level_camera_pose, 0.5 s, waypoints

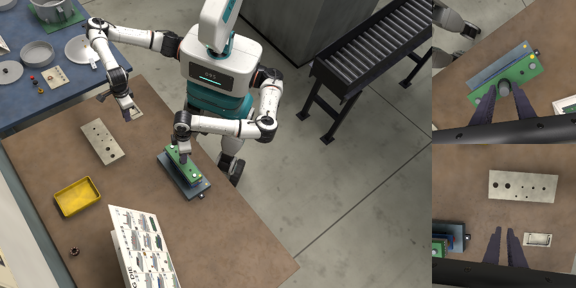R -300 1271 885, 0 100 -1, -54 0 84, 14. L -47 1294 713, 0 100 0, 19 0 -98, 36. Base. Camera 1453, 6 86 51, 100 -7 0
R425818471500600499446500584014 L488823428500600500519500402036 B500500500

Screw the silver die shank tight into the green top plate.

R425818471500600499445500584066 L494804420500600500537500407075
